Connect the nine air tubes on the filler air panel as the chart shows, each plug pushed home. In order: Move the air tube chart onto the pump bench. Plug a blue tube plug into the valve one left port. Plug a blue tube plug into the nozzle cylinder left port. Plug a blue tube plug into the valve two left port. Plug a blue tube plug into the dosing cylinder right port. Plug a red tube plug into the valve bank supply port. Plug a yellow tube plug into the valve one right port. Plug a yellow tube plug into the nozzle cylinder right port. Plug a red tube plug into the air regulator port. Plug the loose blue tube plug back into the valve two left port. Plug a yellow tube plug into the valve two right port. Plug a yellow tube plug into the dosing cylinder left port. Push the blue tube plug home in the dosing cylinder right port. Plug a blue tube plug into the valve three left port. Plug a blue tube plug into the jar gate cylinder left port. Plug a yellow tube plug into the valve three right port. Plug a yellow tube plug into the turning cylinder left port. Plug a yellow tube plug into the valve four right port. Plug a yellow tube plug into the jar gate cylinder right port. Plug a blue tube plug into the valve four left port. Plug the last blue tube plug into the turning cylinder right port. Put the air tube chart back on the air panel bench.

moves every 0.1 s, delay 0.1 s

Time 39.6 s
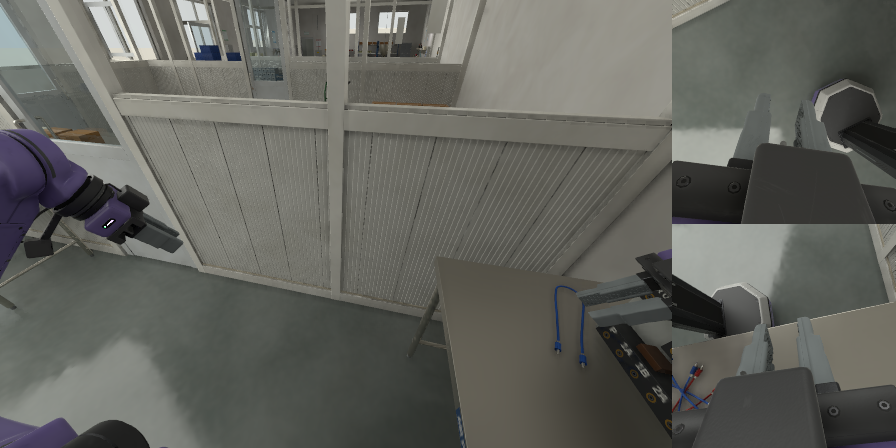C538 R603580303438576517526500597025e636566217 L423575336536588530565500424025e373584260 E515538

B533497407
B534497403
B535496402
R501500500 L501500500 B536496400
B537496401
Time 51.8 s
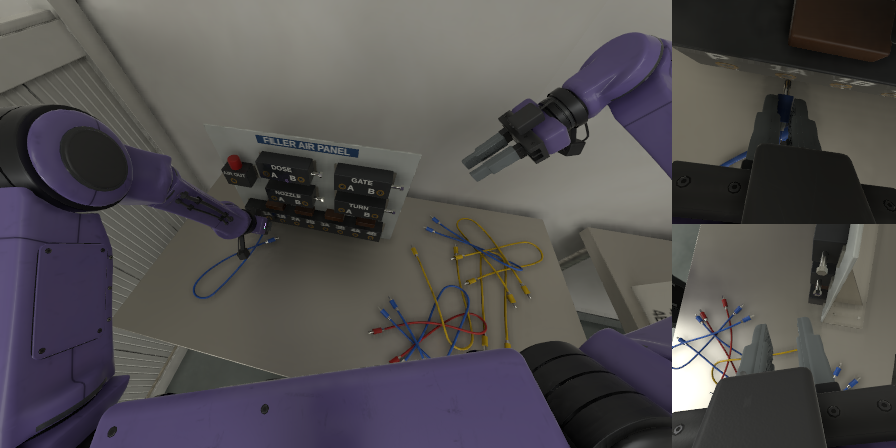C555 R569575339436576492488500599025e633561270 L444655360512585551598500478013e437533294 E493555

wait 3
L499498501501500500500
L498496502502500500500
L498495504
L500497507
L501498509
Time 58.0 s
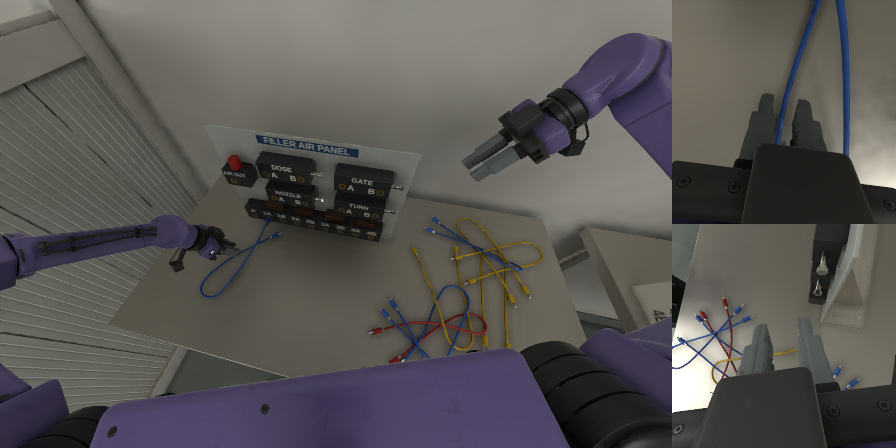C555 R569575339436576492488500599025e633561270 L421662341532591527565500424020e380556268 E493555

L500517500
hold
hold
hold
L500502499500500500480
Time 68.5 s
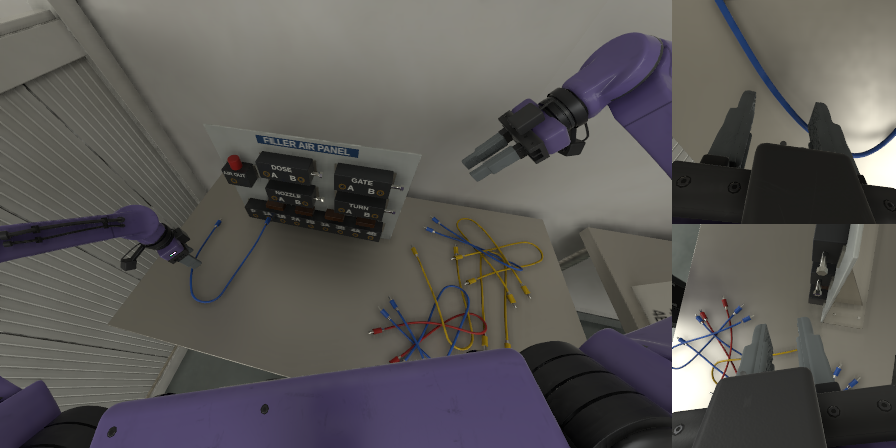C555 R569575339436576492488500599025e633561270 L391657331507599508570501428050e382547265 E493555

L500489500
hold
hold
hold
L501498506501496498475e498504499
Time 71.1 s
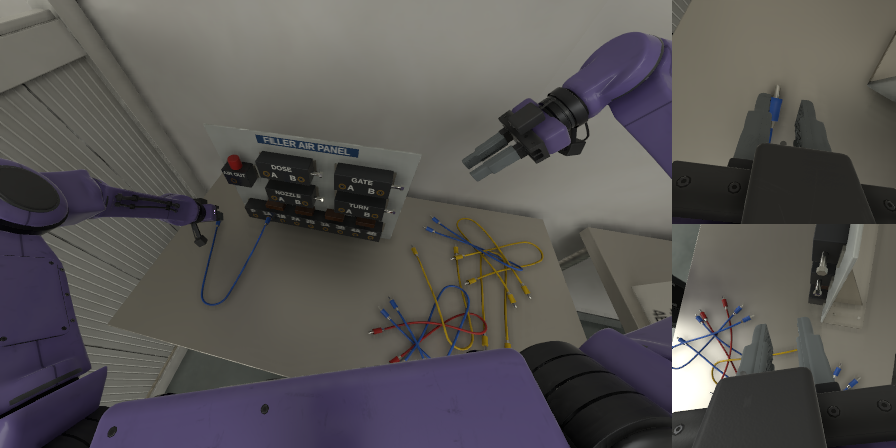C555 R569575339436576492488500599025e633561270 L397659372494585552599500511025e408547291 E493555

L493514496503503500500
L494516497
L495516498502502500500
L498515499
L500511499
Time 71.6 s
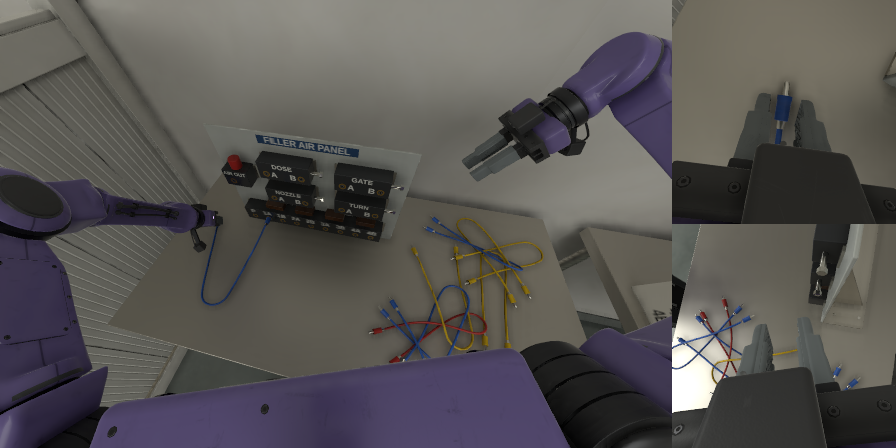C555 R569575339436576492488500599025e633561270 L395664371495584555600500509025e405550291 E493555

hold
hold
hold
hold
L499500500500500500475
hold
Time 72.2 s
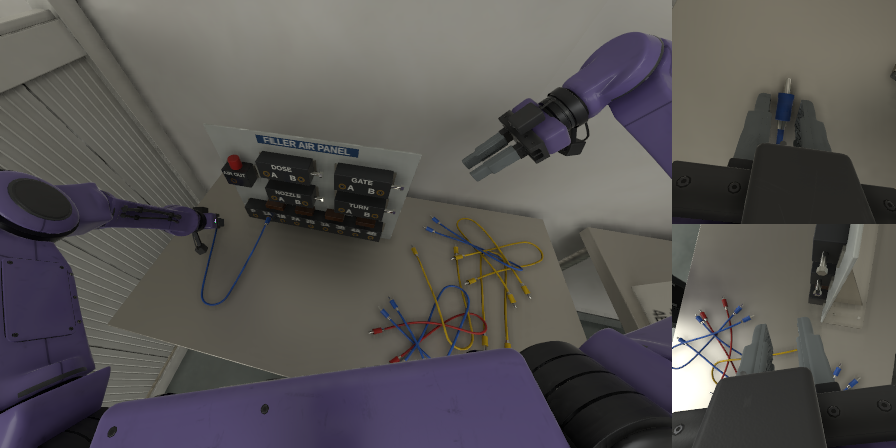C555 R569575339436576492488500599025e633561270 L395666371495583555600500508025e405552292 E493555

hold
L500500500
L502496500
L504488499
L509475497
L515462494500501499500
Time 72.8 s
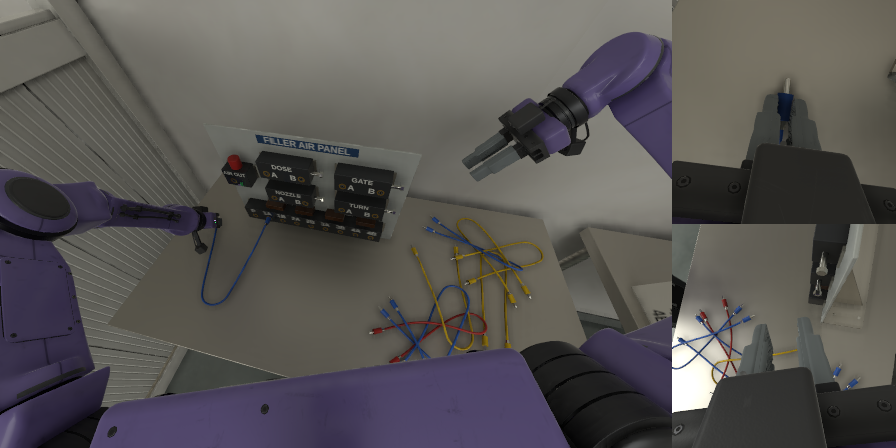C555 R569575339436576492488500599025e633561270 L395664371495583555600500508013e406552292 E493555

L525453488500503496500
L536447481500505493500
L545447473499507490500
L552447469499509487500
L555449466498511486500
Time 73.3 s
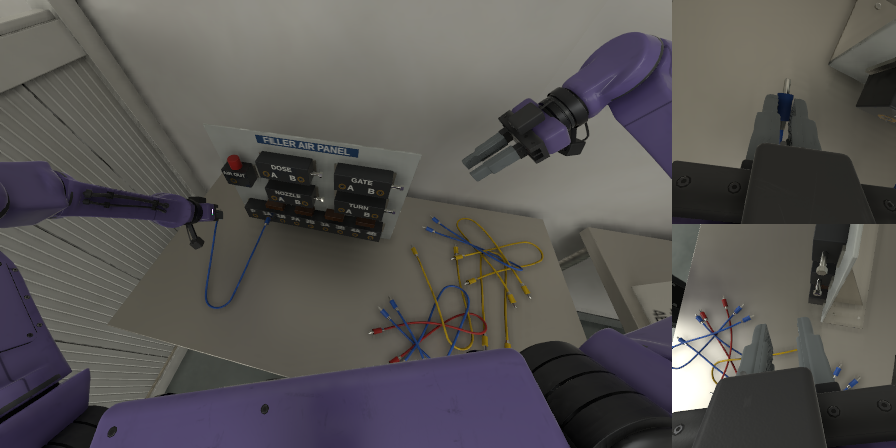C555 R569575339436576492488501599025e633561270 L406647365503583555600494504013e406537285 E493555

L558449465498511485500
L558450464498512485500e463488447
L558449464498512485500
L558449464498512485500
L558449464497512485500
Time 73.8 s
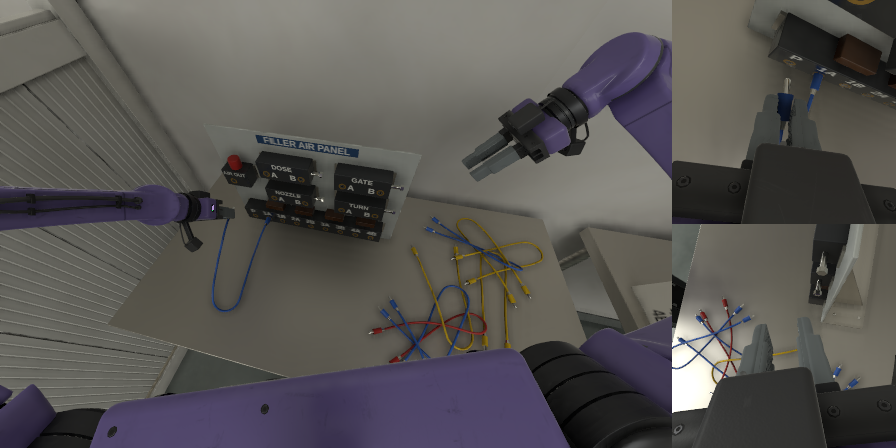C555 R569575339436576492488501599025e633561270 L427628353525582552597476491013e395527267 E493555

L558459475497511486500
L558476495497509488500
L552497516498506491500
L543516531
L533525534499502497500
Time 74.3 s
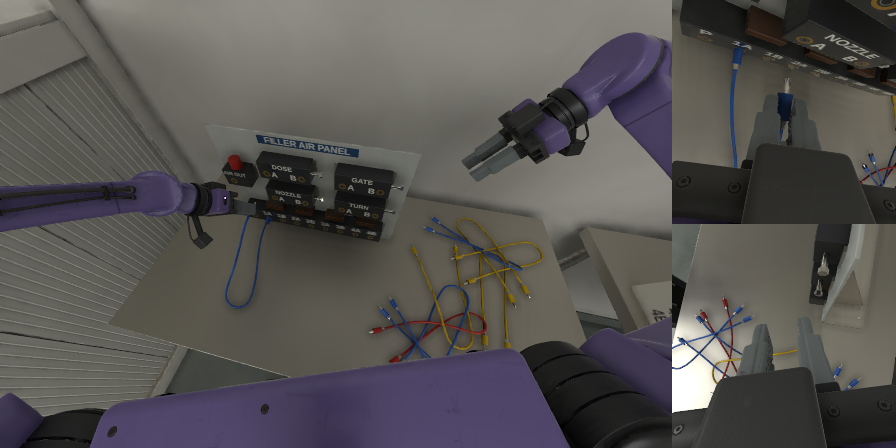C555 R569575339436576492488500599025e633561270 L447617349543578545590461481013e390529260 E493555

L524526529
L516519519
L509511510
hold
hold
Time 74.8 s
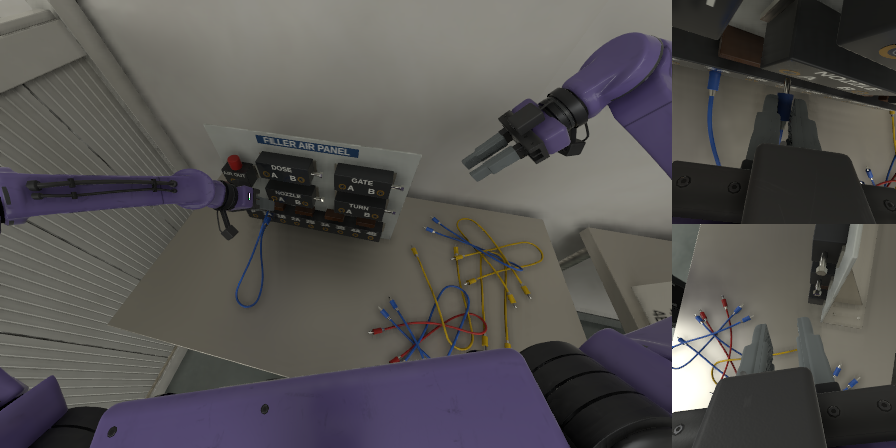C555 R569575339436576492488500599025e633561270 L455625357545578544589459480013e395534273 E493555

hold
hold
hold
hold
hold
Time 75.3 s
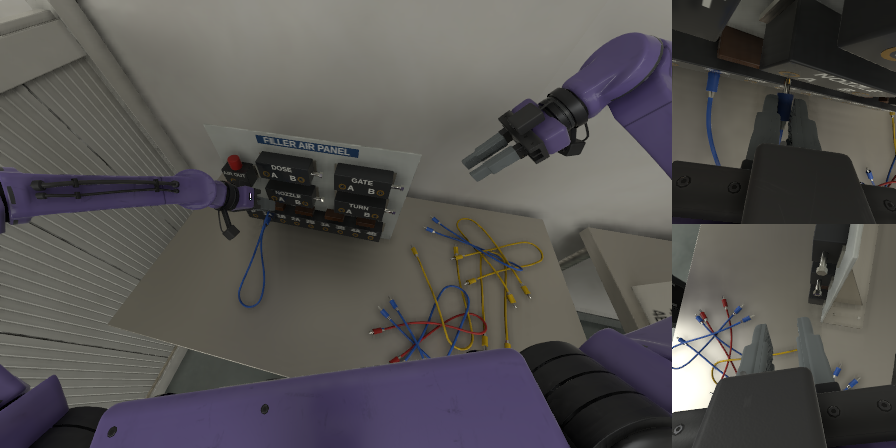C555 R569575339436576492488500599025e633561270 L455625357545577544589459480013e395534274 E493555

hold
hold
L499499501
L499498502501500500500
L499497504
L500498506
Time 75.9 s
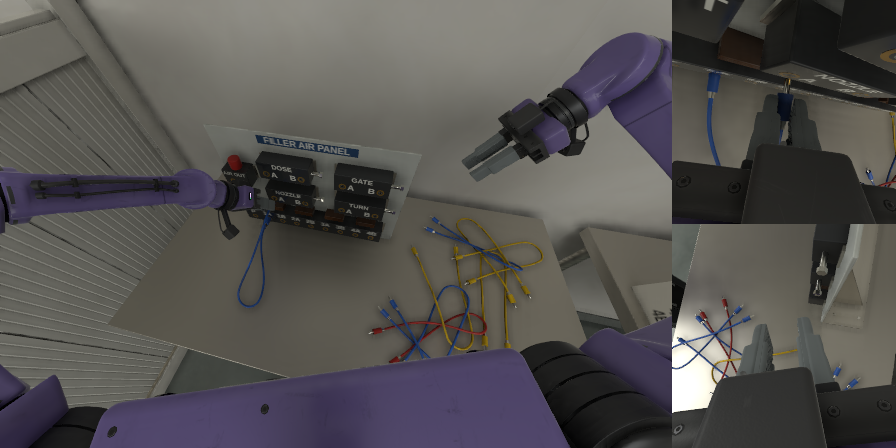C555 R569575339436576492488500599025e633561270 L455625358545577544589459480013e395534274 E493555

L501499509
L502500510
L503500512
L503500514
L504500516
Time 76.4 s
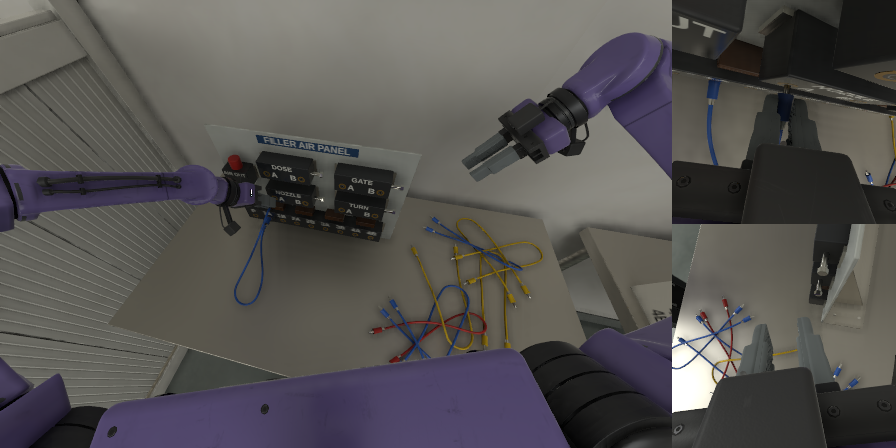C555 R569575339436576492488500599025e633561270 L456625361545577544589460480013e396535276 E493555

L504500516
L504500517
R501502504 L504500517
R502502504
hold
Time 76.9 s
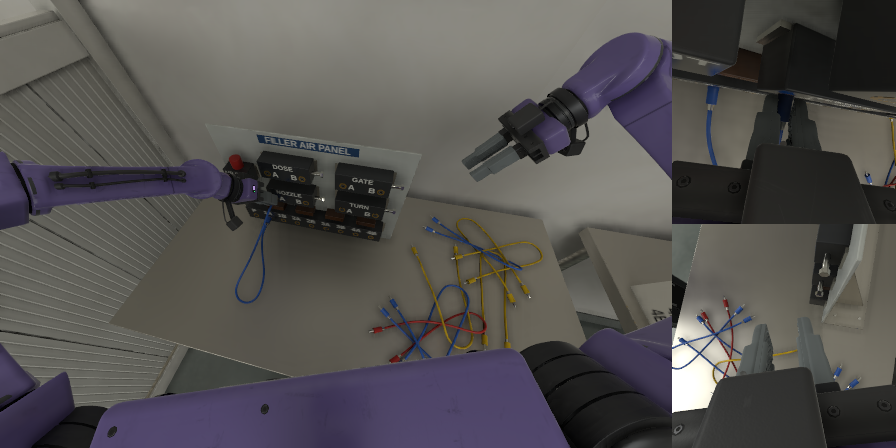C555 R569574339436576492488500599025e633561271 L456625363545578543589460480013e397537279 E493555

L502500507
L501500502
L501500501
hold
R500501502 L500500501
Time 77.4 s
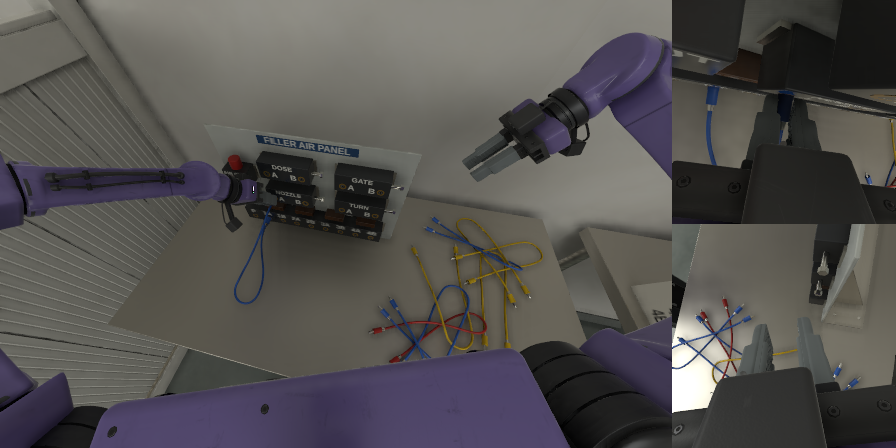C555 R569575339436576492488500599025e633561270 L456625362545578544589460480013e397536277 E493555

hold
hold
hold
R500500500 L501500502500500500513
hold
hold
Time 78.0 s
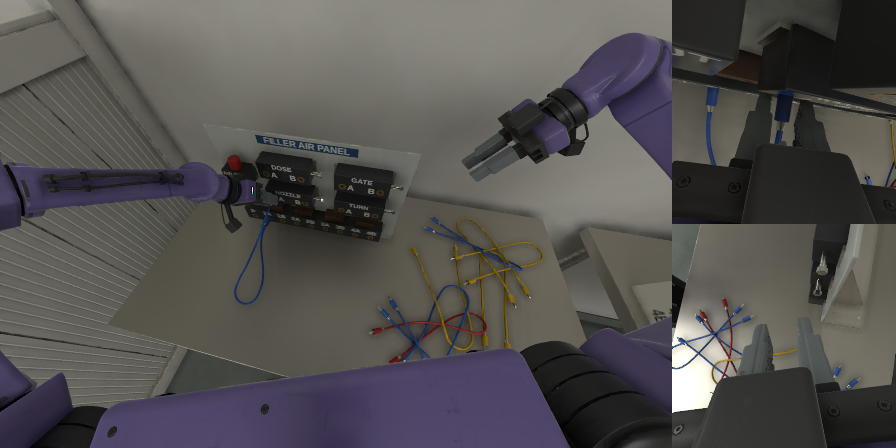C555 R569575339436576492488500599025e633561270 L456625362545577545589460480026e396536277 E493555

L500500500
L499499498
L495492493
L489484486
L482475475
L476469465500501500500e474488454
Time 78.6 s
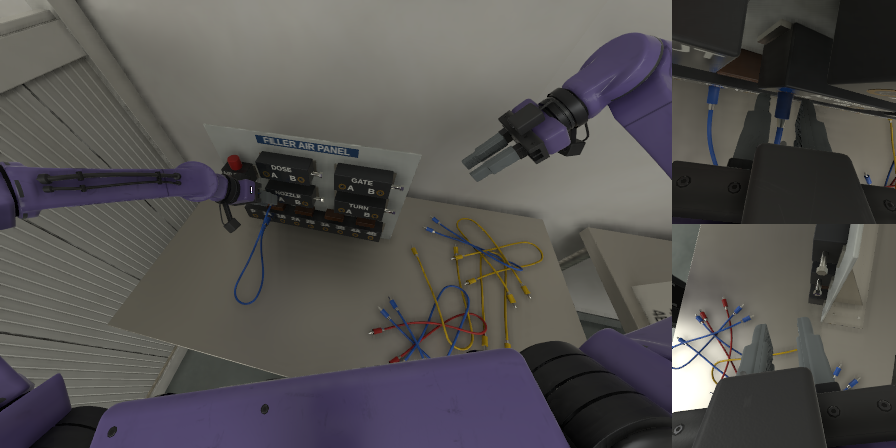C555 R569575339436576492488501599025e633561270 L455623361545577545589460480026e395535275 E493555

L466469459500503502500e469493445
L455473458499506504500e466502441
L442484467497510509500e467513449
L431494477496514512500e472520462
L424502487495516515500e478522475
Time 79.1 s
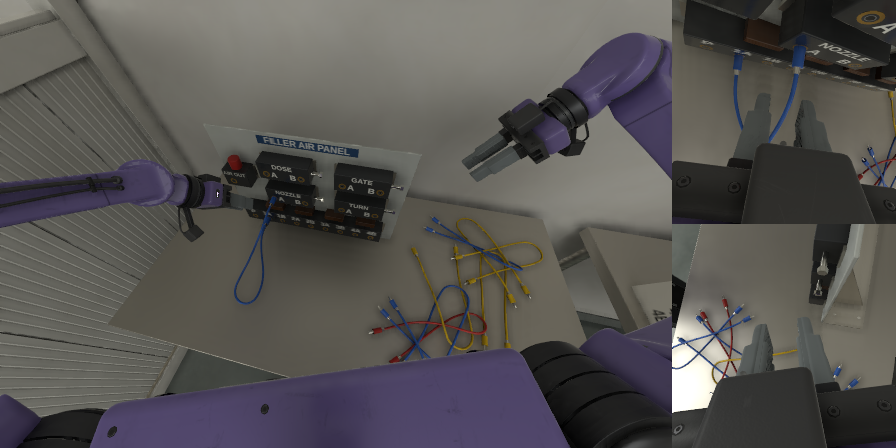C555 R569575339436576492488500599025e633561270 L442613348544579543590463476026e385533256 E493555

L420506492495517517500
L418506494496518517500
L417506495496518518500
L416506495497517518500
L417506495498516518500e495510499
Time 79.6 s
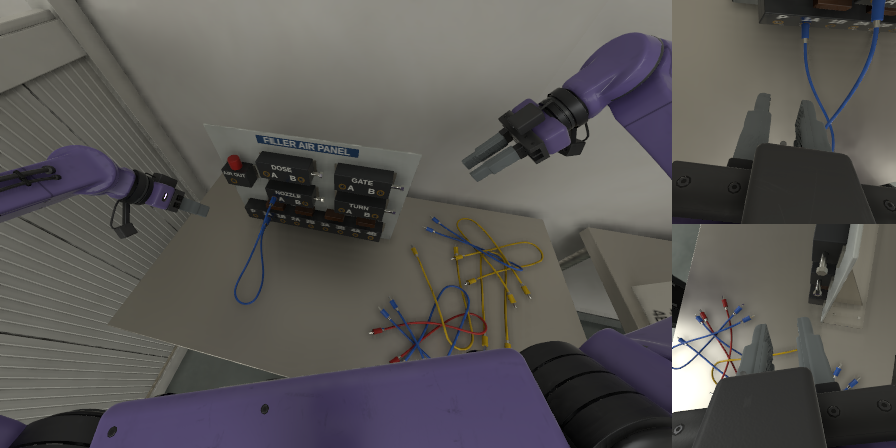C555 R569575339436576492488500599025e633561270 L413613343536589530588479458026e378540248 E493555

L422506496499515517500e495510499
L429505497499513516500e496510500
L442504497499511513500
L456503498499508510500
L473502498500505507500
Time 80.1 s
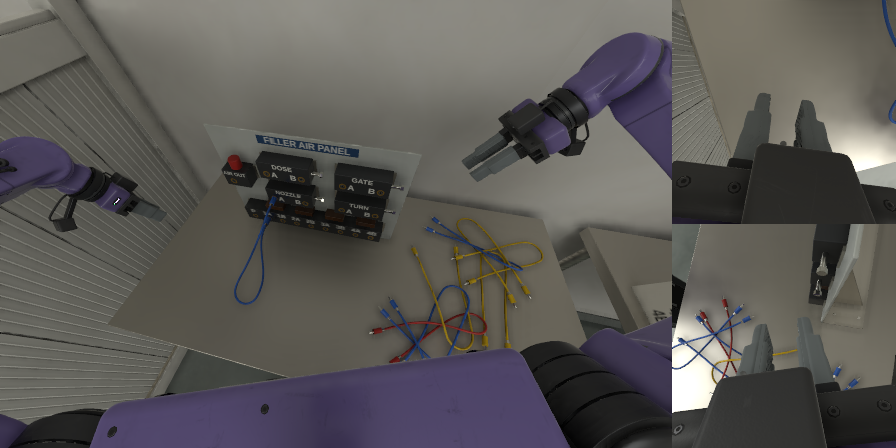C555 R569575339436576492488500599025e633561270 L385615342522595523581495442026e377544248 E493555

L485501499
hold
hold
hold
hold
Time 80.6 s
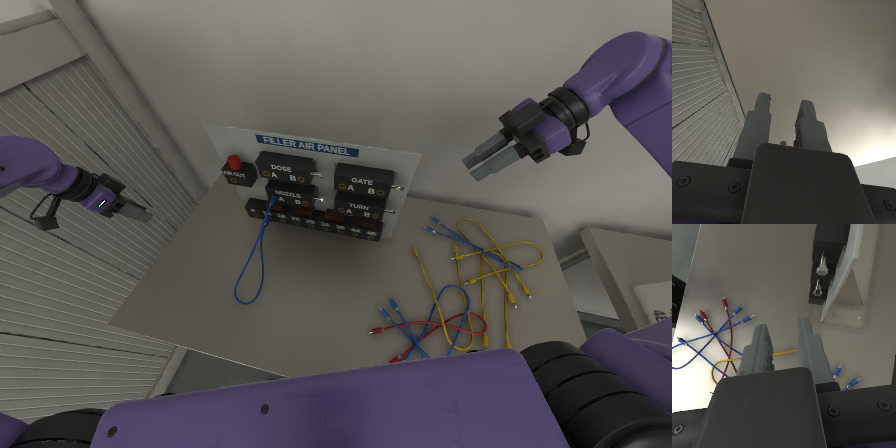C555 R569575339436576492488500599025e633561270 L378616341517596522579500439026e376544248 E493555

hold
B497500508
B491500521
R499500499 B484499539
L498499496 B479499553
R497498497 B474498565
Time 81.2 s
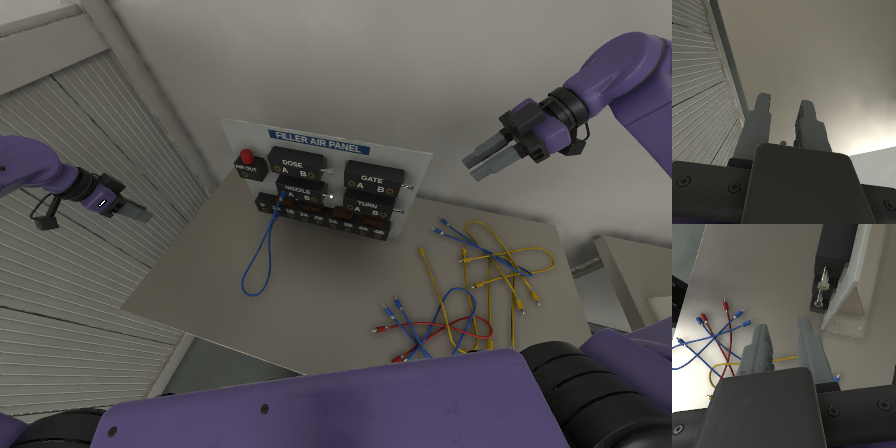C555 R568575339436576492488501599025e633561267 L378616341517596522579500439026e376544250 E493555

B471498572
B469498577
R500500500 L500499499 B469498576
B470498574
B473498567
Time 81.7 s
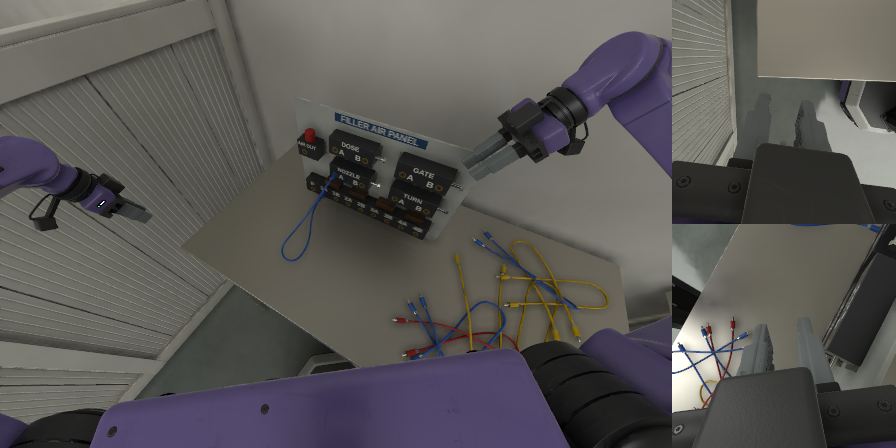C555 R568575339436576492488501599025e634560268 L378616341517596522579500439026e377544252 E493555

B478499556
R501500501 L501500502 B483499541
R503501502 L503500503 B489499526
B495500510
R503501501 L503500503 B498500495
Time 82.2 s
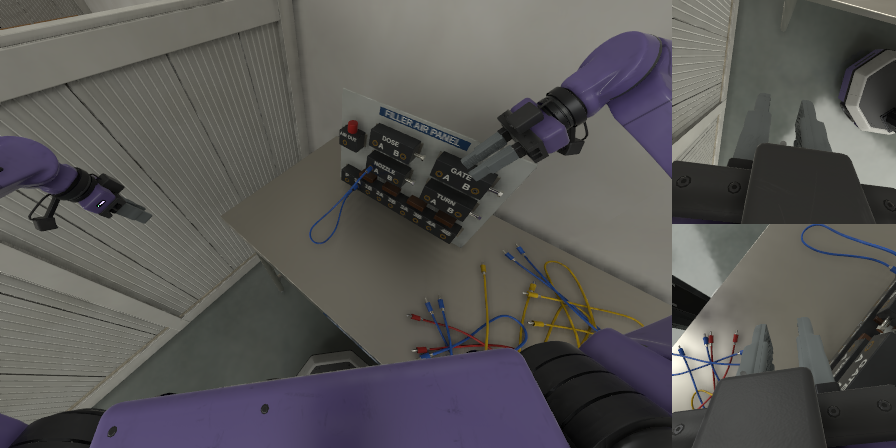C555 R568574339436577492488500599025e633560270 L378616341517596522579500439026e376544249 E493555

B497500482
B493500470
R502499498 L502499500 B490500459
B488500448
R503499497 B486501439
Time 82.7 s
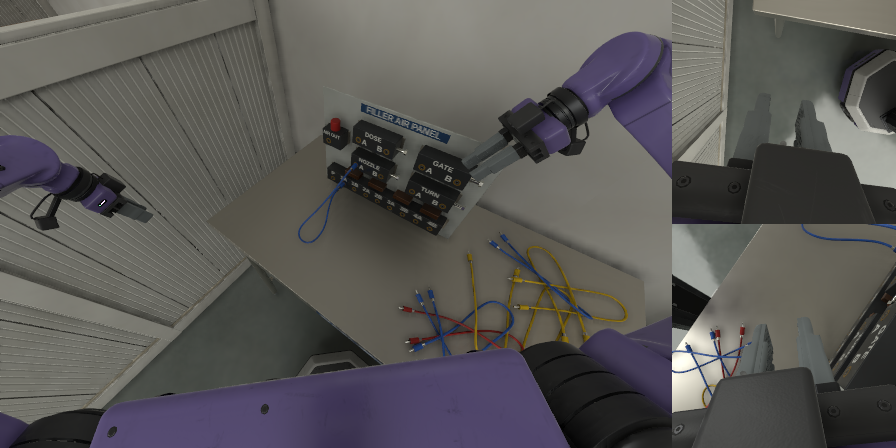C555 R569575339436576492488501599025e632561272 L378616342517596522579500439026e376544246 E493555

B484501430
L501500501 B482501424
L501500500 B481501419
B480501415
R501499498 B479501412
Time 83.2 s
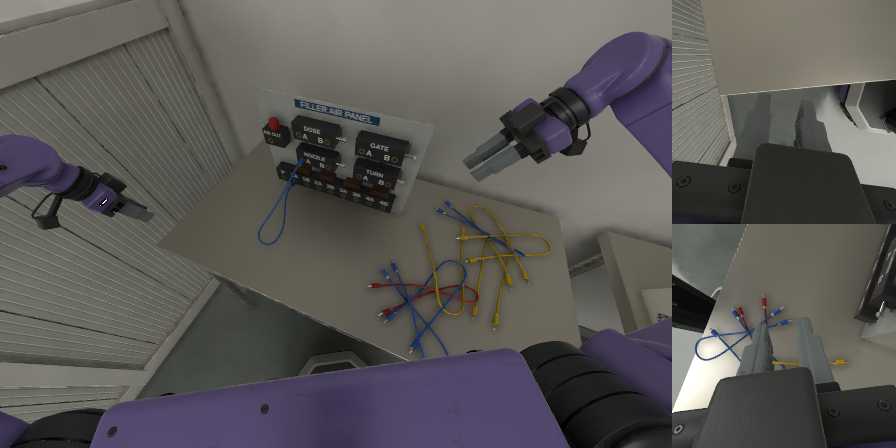C555 R569575339436576492488501599025e631561274 L379616342517596522579500439026e376544245 E493555

L500500500500501500500 B479502412
L500500500 B480502413
B481502416
R499500500 B482501422
B483501428
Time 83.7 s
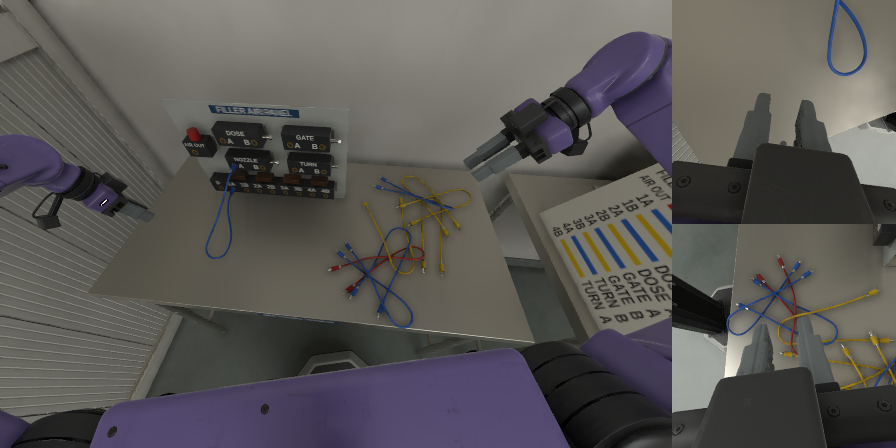C555 R569575339436576492488500599025e631561274 L379616342517596522579500438026e376544246 E493555

B484501436
B486501445
R499500500 L499500499 B489501456
R498500501 L498500499 B492500467
L497501500500499500500 B495500479
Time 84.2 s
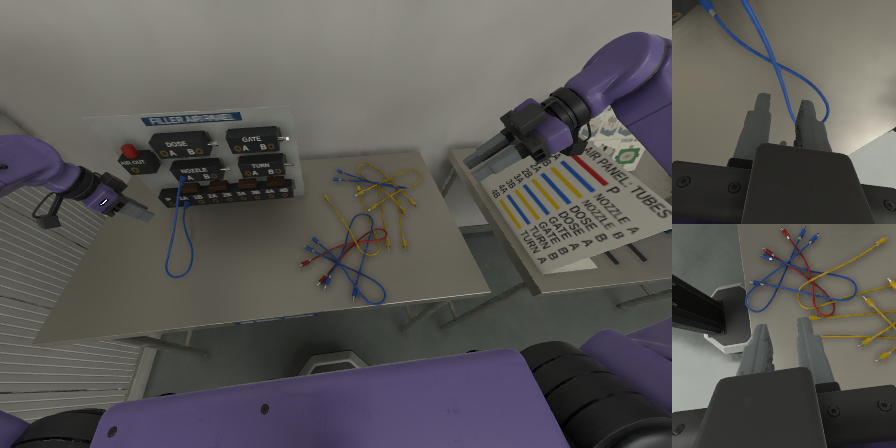C555 R569575339436576492488500599025e632561272 L379615342517596522578500438026e376544248 E493555

B498500490
R498500501 L498501499
hold
hold
R500500500
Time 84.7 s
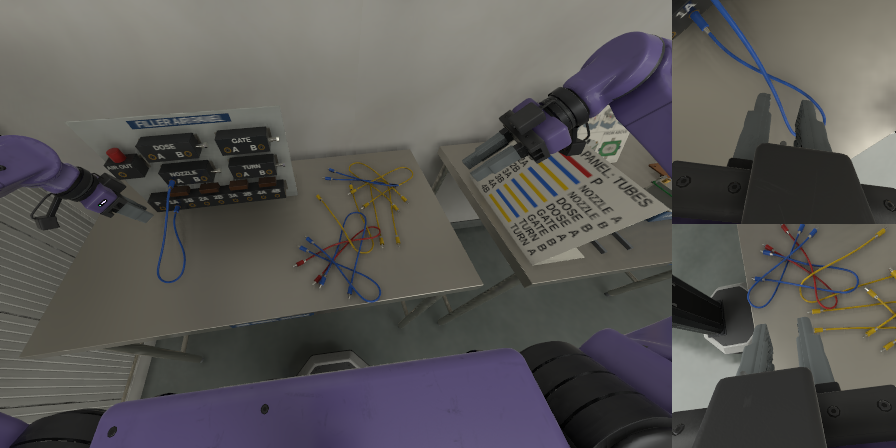C555 R569575339436576492488500599025e633561270 L378616341517596522579500439026e377544248 E493555

hold
hold
hold
E501500
E516495
E545485
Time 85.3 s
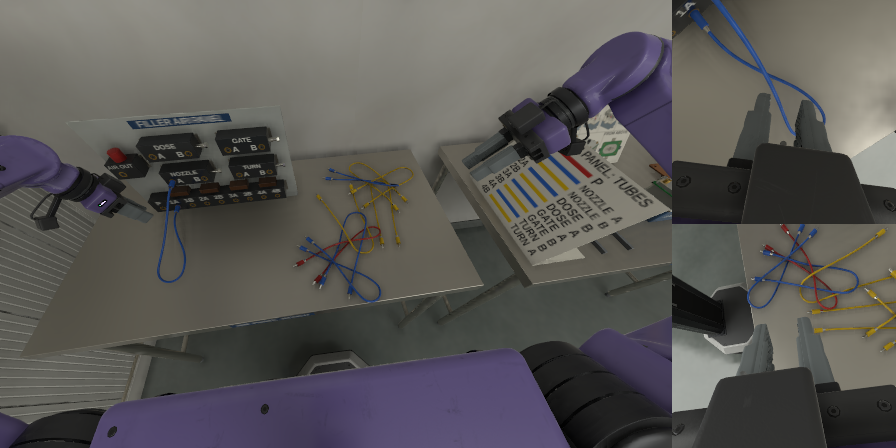C555 R569575339436576492488500599025e633561270 L378616341517596522579500439026e376544248 E493555

E576475
E596468
E592469
E567477
hold
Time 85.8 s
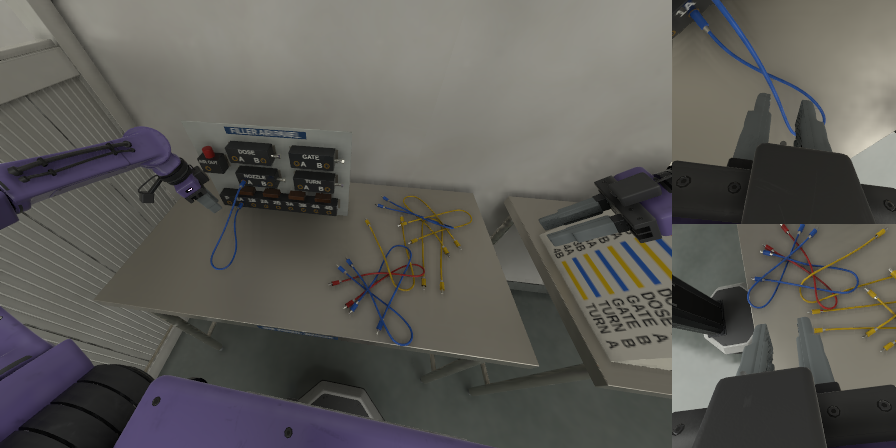C549 R599576310437576514521500598025e637562224 L420618375523596515554500416026e388546287 E512549

hold
hold
hold
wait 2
R499503501500495499500 L494500502
R498506502500490499500 L486500505
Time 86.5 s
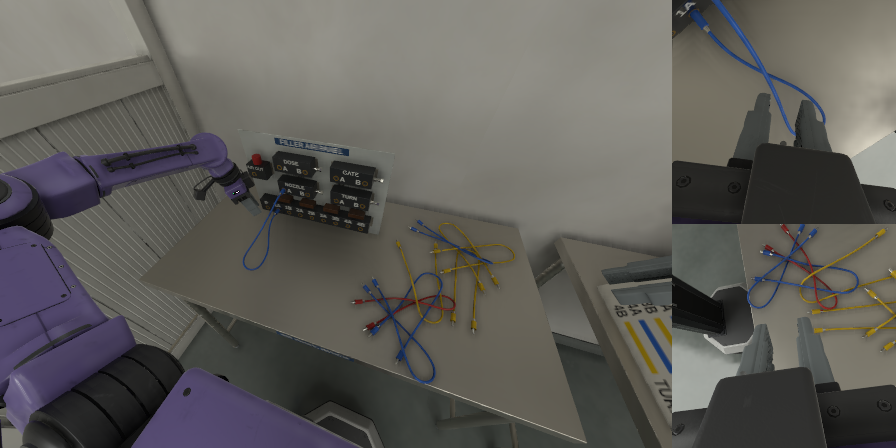C546 R609577296439576522534500594025e635563206 L440618384525596512543500410026e396546301 E520546

R496512505499481497500 L475501509
R495516507499473496500 L465501513
R494521509499466495500 L454502517
R494524510500461495500 L447501520
R495526511501459494500 L447501520
